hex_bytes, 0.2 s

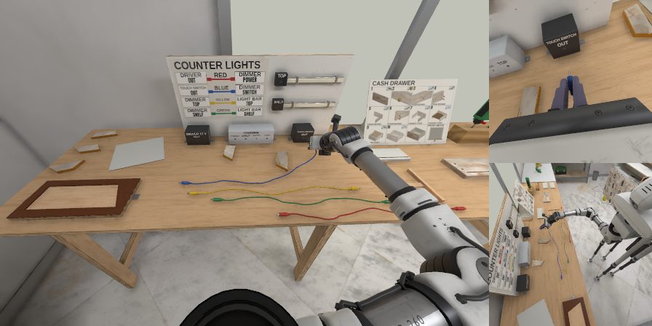R 297 430 609, 1 63 77, 100 1 -2, 10. Base. Head -4 41. Camera 507, 0 66 76, 100 0 0

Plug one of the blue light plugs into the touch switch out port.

86282A9D58608047B8FFF800800800800800
